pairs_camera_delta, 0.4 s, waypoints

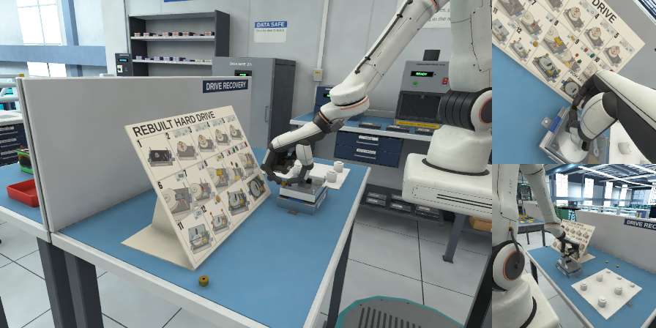R 110 61 843, -7 95 31, -94 -17 30, 2, tips 25 50 155, 25 84 157, 9 62 105, -14 57 94, -30 56 85. Base. Camera 369, 4 -95 -31

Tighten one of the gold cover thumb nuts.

position x=+0 y=+0 z=+0 rotation rx=-0.1 ry=+2.4 rz=+0.7 grip=-2 thumb thumb_x=+2 thumb_y=+19 thumb_z=-10 index index_x=+4 index_y=-20 index_z=-11 middle middle_x=+0 middle_y=+0 middle_z=-8 ring ring_x=+0 ring_y=+0 ring_z=-7 little little_x=+1 little_y=+1 little_z=-7
